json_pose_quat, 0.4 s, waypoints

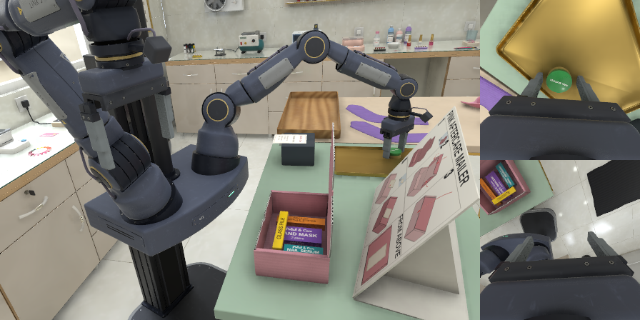R 310 -319 348, 0 0 -100, 0 -100 0, 110. L 541 512 23, 0 0 -100, -41 -91 0, 68. Base. Camera 715 -615 545, -53 72 -45, 83 56 -7
{"right": {"position": [0.310, -0.319, 0.348], "rotation": [0.000, -1.000, 0.000, 0.001], "gripper": 0.110}, "left": {"position": [0.541, 0.512, 0.023], "rotation": [0.002, 0.977, -0.212, 0.001], "gripper": 0.068}, "base": [0.000, 0.000, 0.000]}

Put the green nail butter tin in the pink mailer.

{"right": {"rotation": [0.000, -1.000, 0.000, 0.000]}, "left": {"position": [0.541, 0.511, 0.022], "gripper": 0.041}}
